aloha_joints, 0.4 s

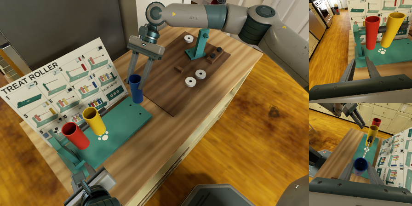R joints 94 24 -93 64 -49 73 -69, 721 -33 1064, -14 63 -77, 97 22 0, 48. L joints 27 39 -16 133 -151 97 36, 627 314 988, 74 -1 -67, -1 -100 0, 40. Torso joints 716. Base. Camera 358 244 1623, 37 -40 -84, -73 -68 0
[0.478, 0.688, -0.285, 2.321, -2.640, 1.688, 0.632, 0.31, 1.648, 0.421, -1.628, 1.114, -0.854, 1.281, -1.201, 0.38, 0.716, 0.000, 0.000, 0.000]

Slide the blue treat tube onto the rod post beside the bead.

[0.478, 0.688, -0.285, 2.321, -2.640, 1.689, 0.632, 0.31, 1.648, 0.406, -1.627, 1.111, -0.857, 1.275, -1.190, 0.30, 0.716, 0.000, 0.000, 0.000]
